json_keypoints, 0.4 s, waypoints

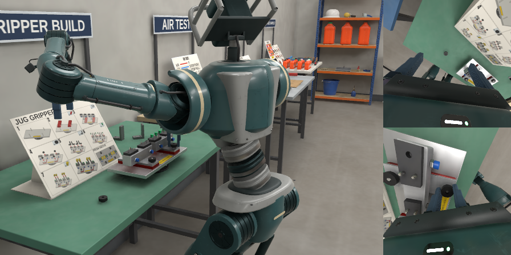R 416 -112 83, -1 3 -100, -70 -71 -2, 27. L 381 383 316, 0 0 -100, 71 -71 0, 110. Base. Camera -687 928 578, 67 -69 -27, -72 -69 0
{"right": {"points": [417.2, -115.0, 202.9, 433.0, -94.9, 83.3, 400.0, -128.4, 82.6]}, "left": {"points": [380.6, 383.5, 435.9, 426.8, 337.1, 316.1, 334.9, 429.0, 315.7]}, "base": [0.0, 0.0, 0.000]}

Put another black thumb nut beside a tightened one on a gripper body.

{"right": {"points": [417.0, -113.9, 202.3, 427.2, -112.1, 82.3, 407.0, -111.9, 82.3]}, "left": {"points": [381.1, 383.2, 435.8, 427.2, 336.9, 316.0, 335.3, 428.8, 315.6]}}
